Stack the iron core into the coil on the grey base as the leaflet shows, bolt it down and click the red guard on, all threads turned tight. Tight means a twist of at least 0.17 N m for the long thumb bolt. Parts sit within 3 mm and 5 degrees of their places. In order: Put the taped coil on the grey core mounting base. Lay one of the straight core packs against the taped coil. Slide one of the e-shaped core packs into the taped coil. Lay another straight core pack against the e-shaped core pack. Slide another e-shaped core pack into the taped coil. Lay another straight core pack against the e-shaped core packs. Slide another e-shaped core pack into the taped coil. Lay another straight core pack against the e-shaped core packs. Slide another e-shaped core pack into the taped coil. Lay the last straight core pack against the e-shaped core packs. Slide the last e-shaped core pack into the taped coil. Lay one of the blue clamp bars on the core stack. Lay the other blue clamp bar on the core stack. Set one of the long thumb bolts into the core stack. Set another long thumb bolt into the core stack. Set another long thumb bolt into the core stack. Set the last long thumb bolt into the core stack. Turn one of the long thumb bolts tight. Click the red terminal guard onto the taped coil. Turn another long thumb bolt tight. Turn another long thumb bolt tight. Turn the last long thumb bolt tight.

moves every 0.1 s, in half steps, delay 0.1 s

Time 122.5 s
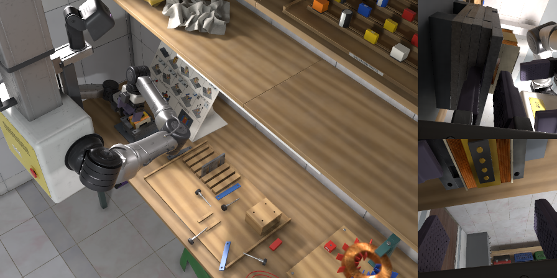C548 R428852596474594478564500423094e477816534 L430869612564503423502400497017e332842611

L497502503
L487502512
L478498522
L484492517
L495488507
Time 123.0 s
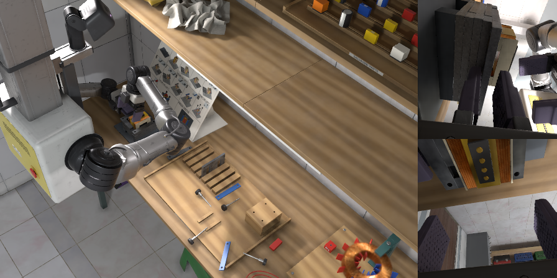C548 R428852596474594478564500423094e477816534 L427869615564503423502400497017e330842611

L507490492
L513496484
L514500482
L512500486
L509500489
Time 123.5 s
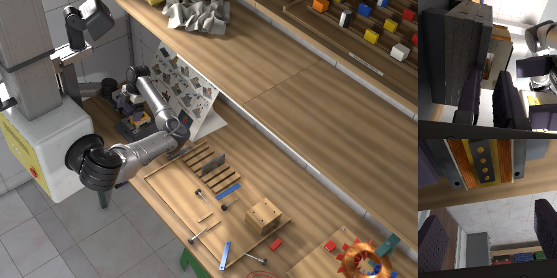C548 R428852596474594478564500423094e477816534 L429868613564503423502400497017e330842611

L507500492
L504500495
hold
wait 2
R523502486501500498460 L488494513502500501500e489488511
R546502471502500494460 L480486524505500504500e480478518
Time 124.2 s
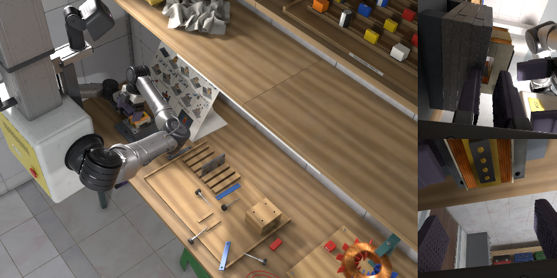C548 R428852596474594478564500423094e477816534 L430868611564503423502400497017e331842611

R568504459505500493460 L486476518513500510500e475468524
R581506448507500492500 L499470502522500515509
R590508443507502492460 L510466487527500517500
R590508441506500491460 L515462478529500520500
R590510441506500490460 L519462473530502521500
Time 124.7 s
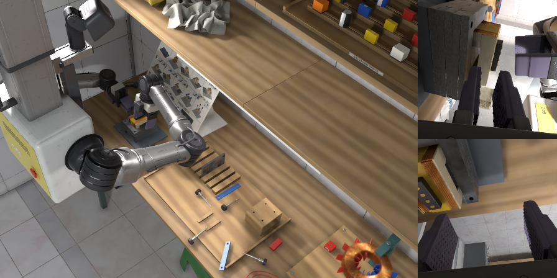C548 R446853585480597484564501423069e492818520 L428861613563521425512402482017e325834618

R590510443506500490468 L525464469530502521500
R590510441506500491500e554488418 L532470459529502520500
R591512440507500492500 L536478452529502520500
R590512441507500492500 L540488449529502520500
R588512441506500490500 L542498448529502520500
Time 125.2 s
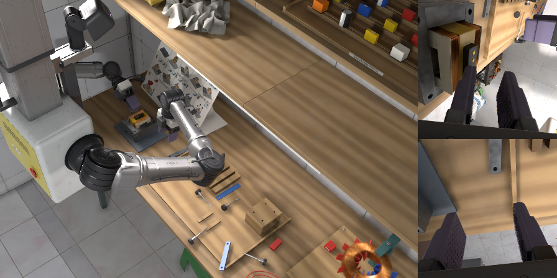C548 R471856569488599491564500423054e508816498 L436852603554553435530415456026e329824626

R588512441506502490500 L542510448529502520500
R590512443507502492500 L541520447529502520500
R587512444507500492500 L541526447529502520500
R579512448506500491500 L539532451530502523500
R559510459505500493500e513482447 L536536452530502523500
